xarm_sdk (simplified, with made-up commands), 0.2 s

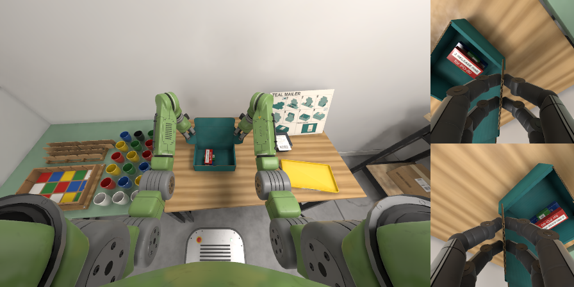R 602 -137 198, 16 18 -97, -72 69 1, 0, tips 18 -4 146, 18 8 145, -18 8 147, -18 -4 146. L 603 145 199, 16 -18 -97, 72 70 -1, 0, tips 18 5 145, 18 -6 145, -18 -8 146, -18 4 145. Base. Head 0 54. Camera 108 0 811, 58 0 -81, 0 -100 0
right.set_servo_cartesian([601.8, -136.8, 198.0, 179.3, 13.6, -134.1])
right.set_gripper_position(0)
right.move_thumb(18.0, -4.2, 145.8)
right.move_index(18.4, 7.7, 145.3)
right.move_middle(-18.4, 8.0, 146.9)
right.move_ring(-18.4, -4.0, 145.7)
left.set_servo_cartesian([602.9, 145.2, 198.8, -179.6, 13.9, 134.4])
left.set_gripper_position(0)
left.move_thumb(18.3, 5.5, 145.5)
left.move_index(18.4, -6.5, 145.5)
left.move_middle(-18.4, -7.9, 146.4)
left.move_ring(-18.4, 4.0, 145.5)
base.move(0.0, 0.0, 0.0)
head.move(0.1, 54.4)

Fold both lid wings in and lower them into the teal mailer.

right.set_servo_cartesian([590.9, -132.3, 196.2, 179.3, 15.4, -150.9])
right.move_thumb(18.2, 25.9, 124.5)
right.move_index(18.4, -32.1, 114.5)
right.move_middle(-18.4, -37.1, 112.0)
right.move_ring(-18.4, 35.5, 113.8)
left.set_servo_cartesian([591.3, 139.9, 197.4, -179.3, 15.5, 151.2])
left.move_thumb(18.5, -23.5, 125.5)
left.move_index(18.4, 33.4, 113.6)
left.move_middle(-18.4, 35.5, 113.3)
left.move_ring(-18.4, -35.4, 113.6)
base.move(0.1, 0.0, 0.0)
